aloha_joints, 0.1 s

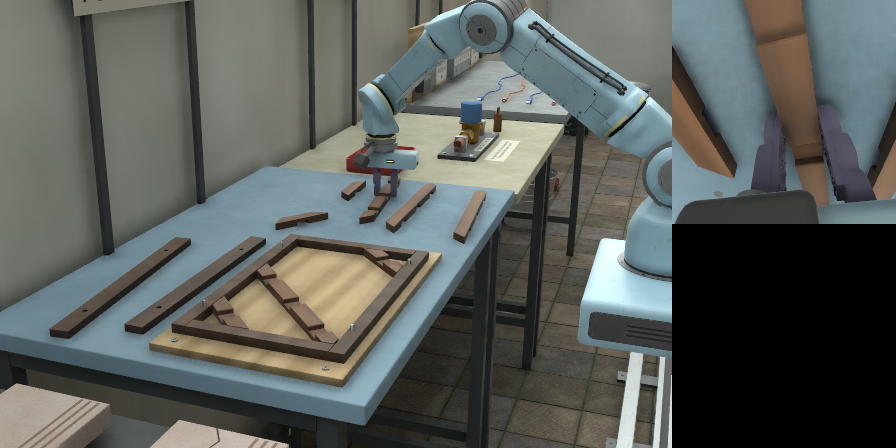R joints -1 49 -22 84 7 59 39, 639 -129 15, 0 0 -100, -99 -11 0, 23. Torso joints 477. Base. Camera 78 1517 530, 35 -88 -32, -93 -37 -1
[-0.011, 0.864, -0.392, 1.469, 0.114, 1.031, 0.678, 0.32, 0.477, 0.000, 0.000, 0.000]

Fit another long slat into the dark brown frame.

[-0.023, 0.823, -0.406, 1.458, 0.078, 1.092, 0.676, 0.00, 0.477, 0.000, 0.000, 0.000]
